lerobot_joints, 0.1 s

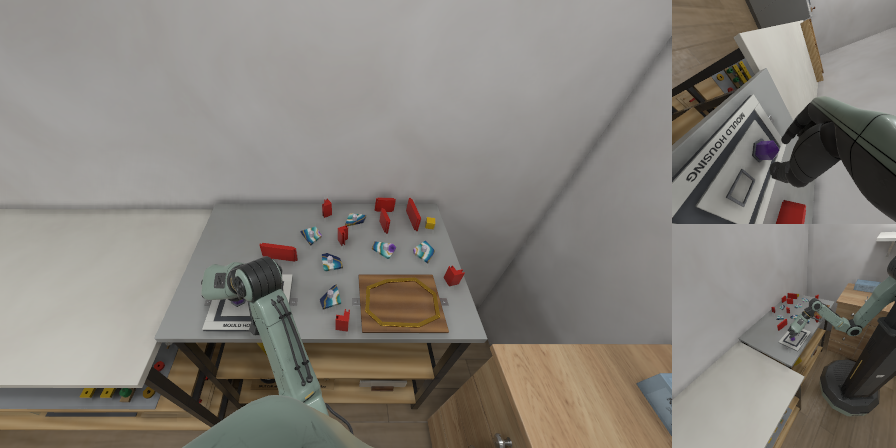R joints -83 13 119 19 -88 -64, 86 560 68, 29 42 -86, -81 59 1, 23, tips 19 28 149, 19 86 150, 8 53 79, -14 51 70. Torso joints 595. Base. Head 56 45. Camera 75 67 728, 40 59 -71, 83 -56 0
{"j1.pos": -83.3, "j2.pos": 13.0, "j3.pos": 119.3, "j4.pos": 19.3, "j5.pos": -88.3, "j6.pos": -63.8, "grip.pos": 20, "thumb_x.pos": 19.0, "thumb_y.pos": 28.2, "thumb_z.pos": 148.6, "index_x.pos": 19.4, "index_y.pos": 86.3, "index_z.pos": 149.8, "middle_x.pos": 8.2, "middle_y.pos": 53.3, "middle_z.pos": 79.0, "ring_x.pos": -14.1, "ring_y.pos": 50.8, "ring_z.pos": 70.5, "t1.pos": 595.3, "forward.pos": 0.0, "left.pos": 0.0, "turn_left.pos": 0.0, "pan.pos": 55.9, "tilt.pos": 45.0}

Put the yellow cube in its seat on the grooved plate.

{"j1.pos": -80.1, "j2.pos": 15.1, "j3.pos": 121.9, "j4.pos": 19.8, "j5.pos": -92.3, "j6.pos": -60.6, "grip.pos": 22, "thumb_x.pos": 19.1, "thumb_y.pos": 26.1, "thumb_z.pos": 148.6, "index_x.pos": 19.6, "index_y.pos": 86.9, "index_z.pos": 150.1, "middle_x.pos": 8.2, "middle_y.pos": 53.4, "middle_z.pos": 85.9, "ring_x.pos": -13.7, "ring_y.pos": 50.0, "ring_z.pos": 76.4, "t1.pos": 595.2, "forward.pos": 0.0, "left.pos": 0.0, "turn_left.pos": 0.0, "pan.pos": 55.9, "tilt.pos": 45.0}
